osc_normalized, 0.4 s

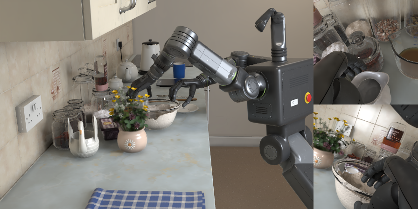R 287 351 1020, -6 64 -77, 42 72 56, 38, tips 15 21 124, 21 73 125, 4 73 126, -12 74 122, -27 76 109. L 502 403 998, 28 -13 -95, -41 -91 0, 81, tips 15 1 124, 21 -95 125, 4 -95 125, -12 -96 122, -28 -96 106. Camera -935 1478 1493, 74 -61 -28, -64 -77 -3

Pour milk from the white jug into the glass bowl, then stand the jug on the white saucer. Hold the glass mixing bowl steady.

[-0.005, 0.024, -0.026, 0.000, 0.000, 0.000, 0.22, 0.000, 0.000, 0.000, 0.000, 0.000, 0.000, 0.000, 0.000, 0.000, 0.000, 0.000, 0.000, 0.000, 0.000, 0.000, 0.012, -0.008, -0.041, 0.000, 0.000, 0.000, -0.69, 0.000, 0.000, 0.000, 0.000, 0.000, 0.000, 0.000, 0.000, 0.000, 0.000, 0.000, 0.000, 0.000, 0.000, 0.000]
